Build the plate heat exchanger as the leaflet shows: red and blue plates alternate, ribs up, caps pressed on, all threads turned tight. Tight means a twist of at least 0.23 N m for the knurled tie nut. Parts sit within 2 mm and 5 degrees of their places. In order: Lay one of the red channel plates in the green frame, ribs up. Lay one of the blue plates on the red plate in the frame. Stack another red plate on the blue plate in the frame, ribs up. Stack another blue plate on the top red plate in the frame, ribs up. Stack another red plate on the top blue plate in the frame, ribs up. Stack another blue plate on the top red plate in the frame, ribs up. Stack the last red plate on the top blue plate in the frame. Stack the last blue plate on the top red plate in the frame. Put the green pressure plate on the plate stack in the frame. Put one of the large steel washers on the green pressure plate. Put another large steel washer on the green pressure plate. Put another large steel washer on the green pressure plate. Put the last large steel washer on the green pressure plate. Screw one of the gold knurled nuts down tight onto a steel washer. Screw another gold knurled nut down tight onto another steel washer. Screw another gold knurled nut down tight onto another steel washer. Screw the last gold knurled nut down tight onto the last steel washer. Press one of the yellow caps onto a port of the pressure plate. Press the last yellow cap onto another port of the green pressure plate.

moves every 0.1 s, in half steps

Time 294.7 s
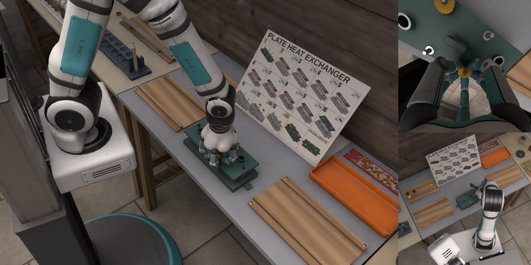C546 R520704420504599512523511403020t500481646i519500645m512514646r490514645l483494646e460558408

Rt501514492i480505488m484488488r509485491l520496490
Ri480503488r509486491l519498490
Rt501515492i480501489m485488489r510487491
Rt501515491i479500488l519499490
hold
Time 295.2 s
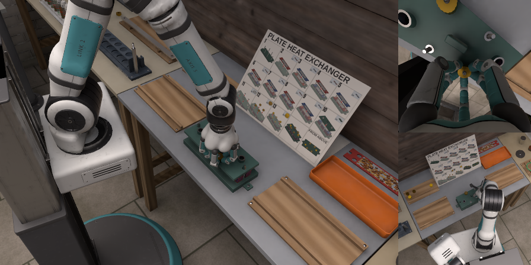C546 R520704420503599512530510405020t500480646i519500645m511514645r489513645l483493646e461558408

R498498502502526502500t501515491i479499488r511488491l519500490
R498498502503568507500t501515491i479498488
R498498502505594509500
R500498502506600511500t501515491i478500487m482491489r508487492l520497490
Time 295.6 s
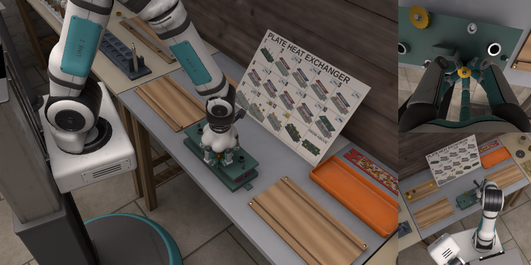C546 R520704420504599512479512403021t500480646i518494646m515511645r494516644l482499646e460558408

R500498502506602511500t501515491i478503487m480493489r505485492l521492489
R500498502504602511500t501515491i479506487m477495489r501484493l522488489
R498496502503576509500t501515492i483509489m476497490r499481493
R496496501501536504500t501514492i485512489r496479492l524492488
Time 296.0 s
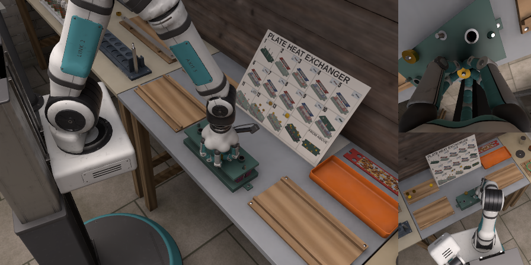C546 R521704420504599512427511433020t500481645i513488644m513511645r499518643l481496646e460558408

Rt501514492i486516490r492479494
Rt501514492i487517490r490478494
R498498500500500500500t501515492i487519490r491478493
Rt501515492i488520489m479496491r491477492l525492487
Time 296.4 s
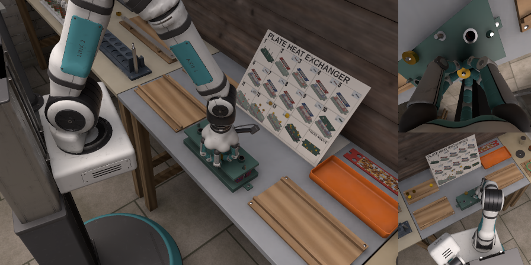C546 R521704420503599511427510433019t500481646i514488645m512512645r499517644l481496647e461558408

Rt501515492
Rt501515492i488521489
Rt501515491i488522488m479495490
R498498500500500500500t501515491
Rt501515491r492477491
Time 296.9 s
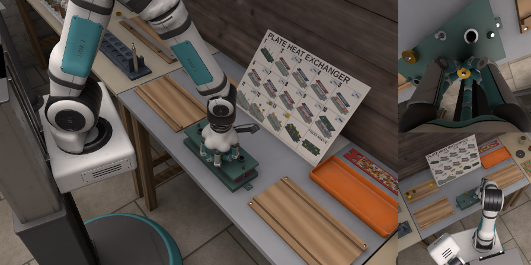C546 R521704420503599511428510431019t500481645i514489645m512512645r499517644l480496647e461558408

Rt501515491l526492486
Rt501515491
Rt501510495i491514493m488494494r495484495l518497492
Rt500502499i498504499m497499499r499496500l504499499
Rt500499500i501500500m500501500r499500500l500499500
Rr499500500l499499500
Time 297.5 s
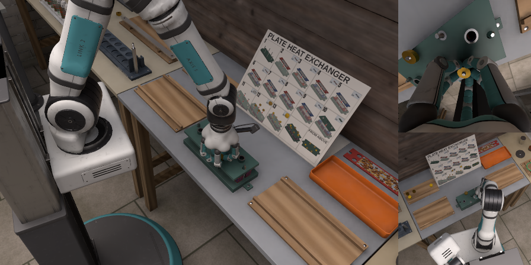C546 R520704420503599511428510432023t500480646i515487645m514513646r499519644l479497647e461558408

Rt500499500i501501500m499501500r498500500l499498500
Ri501501500m499501500r498500500
Rt500497499i504501499m501504499r496502500l497497499
Rt500496499i505500499m501505499r495503500l496498499
Ri505500500r495504500
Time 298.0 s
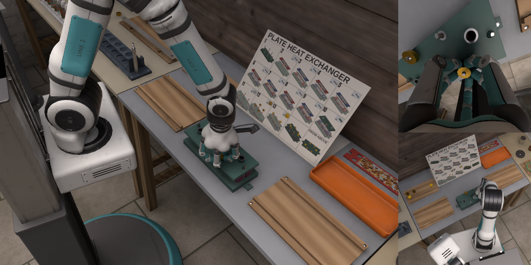C546 R520704420503599511427510432026t500478646i517487645m514515645r497520644l478495647e461558408

Rt500499500r497502500
Rt500499501i503502501m501502501r495501501l499499500
Ri503503501m501503501r493499502l500498500
Rt500499501i503504501m501503501r493499502
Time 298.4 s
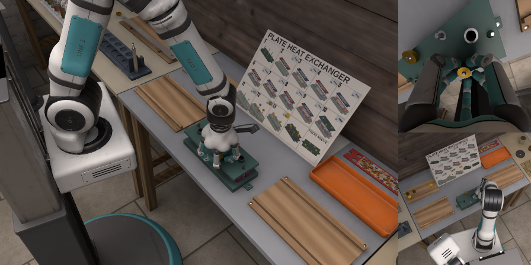C546 R520704420503599511427510432032t500475646i522488645m515518645r492523644l475494646e460558408

Ri503503501m500502501
Rt500499500r497500501
R500494500500502500500t500499500m500501501
R499478504502504500500
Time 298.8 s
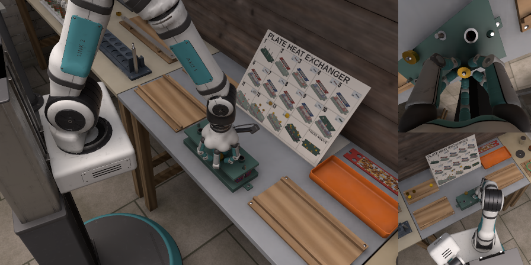C546 R520704420503599511427510433036t500474646i524492646m516521646r486522646l475492646e460558408

R498462514502498498500r499500500
R496452536500484500500
R499454557498472500500t500499500i502500500m500501500r499501500l499499500
R501470567498468500500r499501500
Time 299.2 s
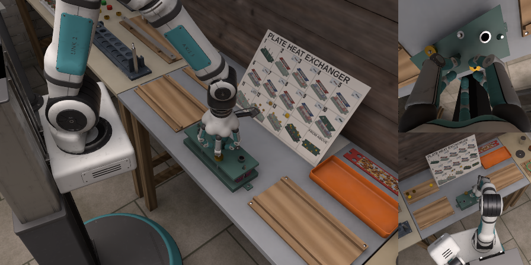C546 R520694428503599511434510425037t500473646i525492646m516521647r485522646l475492646e453555410

R498486571500466502500
R500494573500464500500
R498496573500464500500
R498498571500464500500
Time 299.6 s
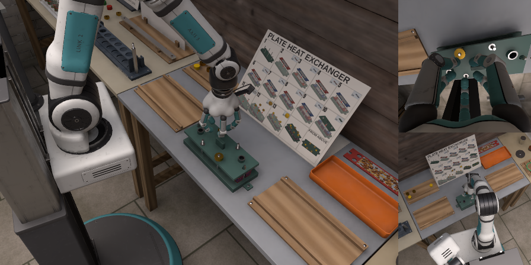C546 R520692444500599510456509410039t500473646i526492646m516522647r484522646l474491646e454556415

R500498571500464500500
R498498571500464500500
R498498573500464498500
R498498573500464498500
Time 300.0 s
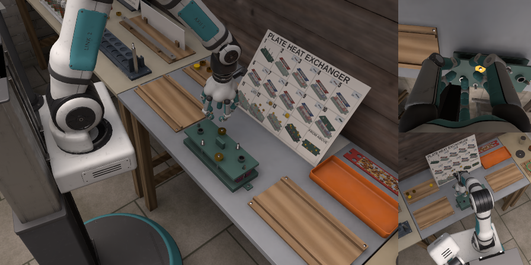C546 R520692459498600509480508402039t500473646i526492646m516522647r484522646l474491646e458558421

R498496571498464500500
R500496571498464500500
R500498571500464498500
R498498571500464498500
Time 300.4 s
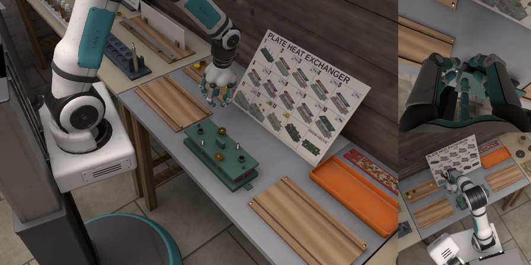C546 R520692477496600506511506401039t500473646i526492646m516522647r484522646l474491646e461561429

R498496571500466498500
R498498571500466498500
R498498571500464498500
R498496571500464500500
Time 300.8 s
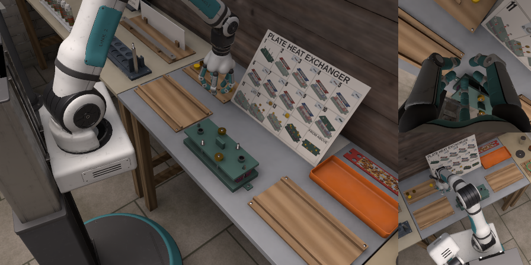C546 R520692493496600504537505407039t500473646i526492646m516522647r484522646l474491646e464565437

R500496571500464498500
R500498571500464498500
R498498571500464498500
R498498571500464498500
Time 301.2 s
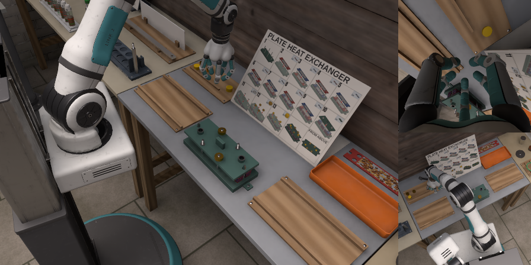C546 R520692510497600502562504421039t500473646i526492646m516522647r484522646l474491646e466571446

R498498571500464498500
R498496571502464498500
R498496571502466498500
R498498571500466498500
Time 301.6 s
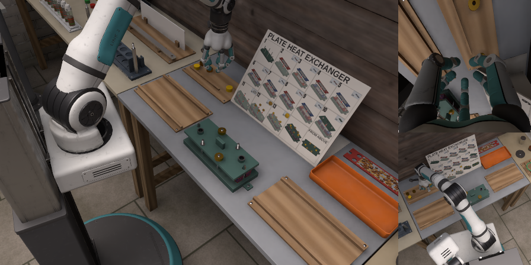C546 R520692526497600501581503441039t500473646i526492646m516522647r484522646l474491646e467578455

R498500571501464496500
R498502571503464496500
R498506571502464498500
R500518571500464498500
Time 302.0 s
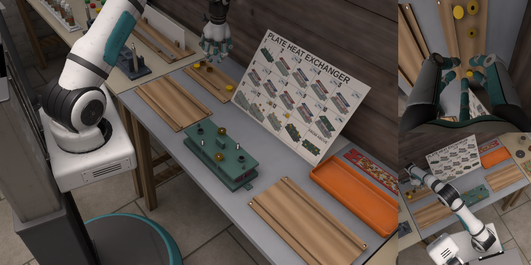C546 R520693543499600501594501465039t500473646i526492646m516522647r484522646l474491646e469588465

R499532567500466498500
R498552559502470498500
R499562544502478498500
R498554522502488498500
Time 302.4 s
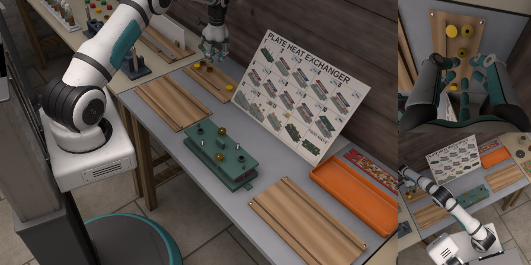C546 R520704556500600500599500487039t500473646i526492646m516522647r484522646l474491646e471603474

R499536506
R500516498
hold
hold
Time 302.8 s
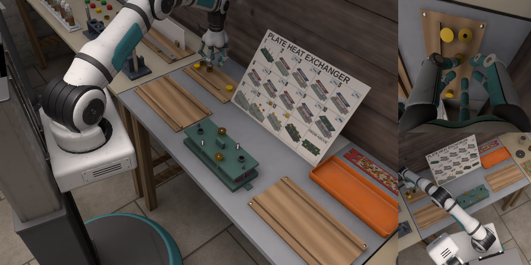C546 R520709557500600501599500489039t500473646i526492646m516522647r484522646l474491646e471606476

hold
hold
hold
R499496496
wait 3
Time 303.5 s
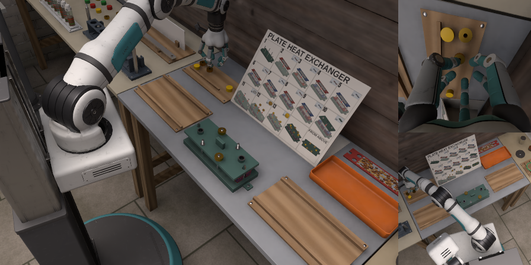C546 R520709557500600501599500489039t500473646i526492646m516522647r484522646l474491646e471606475

R490508496500498500500
R482518497498496500500
R480526497498496500500
R482530497
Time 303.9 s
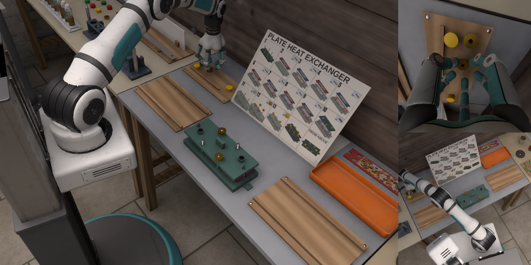C546 R517714557500600500600500491039t500473646i526492646m516522647r484522646l474491646e470607476

R488526496
R496520497
R500512498
hold
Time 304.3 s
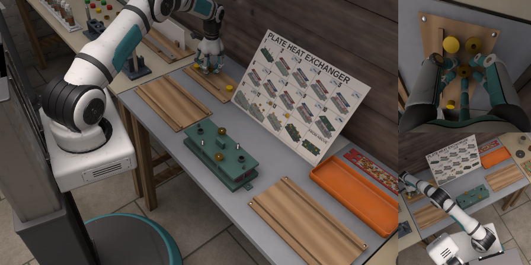C546 R516718557500600500600500491039t500473646i526492646m516522647r484522646l474491646e470609477

hold
Rt500501500i499500500m499498500r501499500l501501500
Rt500504500i496501500m497496500r502496500l504502500
hold
Rt500504500i496501500m497496500r503496500l504501500
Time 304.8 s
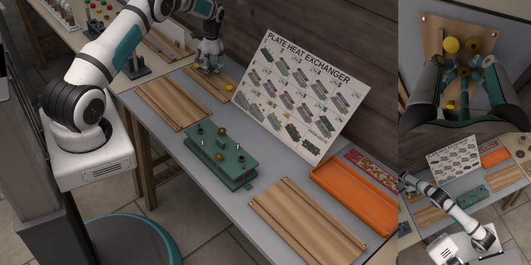C546 R516718557500600500600500491032t500476646i524493646m514519647r486519647l477493646e471609477

Rt500504500i495501500m497496500r503496500l504501500
Rt500504500m497496500r503496500l504501500
Rt500504500i495501500m497496500r503496500l504501500
Rt500499500i495502500m500499500r503496500l505501500
